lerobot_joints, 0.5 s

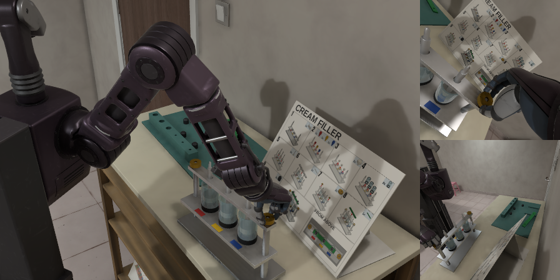R joints 11 146 -86 126 79 20 40, 181 -506 199, 0 0 -100, 91 -40 0, 22, tips 11 23 104, 21 58 106, 5 56 105, -8 34 49, -18 33 44. Torso joints 706. Base. Camera -552 -745 862, 76 39 -52, 46 -89 -1
{"j1.pos": 10.9, "j2.pos": 146.2, "j3.pos": -85.6, "j4.pos": 125.5, "j5.pos": 78.8, "j6.pos": 20.2, "j7.pos": 40.4, "grip.pos": 27, "thumb_x.pos": 11.1, "thumb_y.pos": 22.6, "thumb_z.pos": 104.3, "index_x.pos": 21.0, "index_y.pos": 57.6, "index_z.pos": 105.7, "middle_x.pos": 5.0, "middle_y.pos": 56.4, "middle_z.pos": 105.4, "ring_x.pos": -8.1, "ring_y.pos": 33.6, "ring_z.pos": 48.7, "little_x.pos": -17.9, "little_y.pos": 33.4, "little_z.pos": 44.0, "t1.pos": 705.9, "forward.pos": 0.0, "left.pos": 0.0, "turn_left.pos": 0.0}

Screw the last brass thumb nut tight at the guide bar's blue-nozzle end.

{"j1.pos": 10.9, "j2.pos": 146.2, "j3.pos": -85.5, "j4.pos": 125.5, "j5.pos": 79.0, "j6.pos": 20.0, "j7.pos": 40.0, "grip.pos": 40, "thumb_x.pos": 11.8, "thumb_y.pos": 16.1, "thumb_z.pos": 104.5, "index_x.pos": 21.0, "index_y.pos": 60.6, "index_z.pos": 105.8, "middle_x.pos": 5.1, "middle_y.pos": 60.9, "middle_z.pos": 105.5, "ring_x.pos": -8.2, "ring_y.pos": 33.9, "ring_z.pos": 49.2, "little_x.pos": -17.9, "little_y.pos": 32.6, "little_z.pos": 44.8, "t1.pos": 706.0, "forward.pos": 0.0, "left.pos": 0.1, "turn_left.pos": 0.0}
